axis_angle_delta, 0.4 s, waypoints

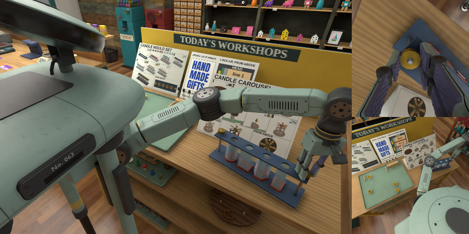R 461 -590 141, 0 0 -100, -47 88 0, 27. Base. Camera -120 -442 652, 72 40 -56, 48 -88 -2

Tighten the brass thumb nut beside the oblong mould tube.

position: 0.1 0.0 0.1; rotation: -0.04 -0.06 -1.00 8.0; gripper: 1.7
